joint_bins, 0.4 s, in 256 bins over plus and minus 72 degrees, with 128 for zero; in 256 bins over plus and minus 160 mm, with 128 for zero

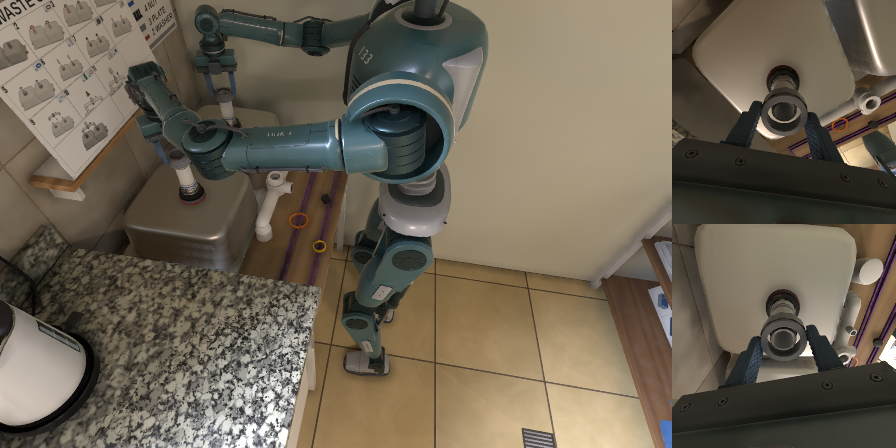R joints 60 29 -44 66 54 -105 96, 577 -270 277, -1 1 -100, -96 -28 1, 55. L joints 80 8 -82 54 79 -90 -2, 579 50 287, 0 -1 -100, -74 -67 1, 54. Torso joints 493. Base. Camera 73 738 927, 9 -64 -77, -99 -16 2

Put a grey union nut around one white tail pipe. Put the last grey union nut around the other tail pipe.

121 126 127 123 125 138 125 94 122 126 127 124 124 134 126 95 128 128 128 128
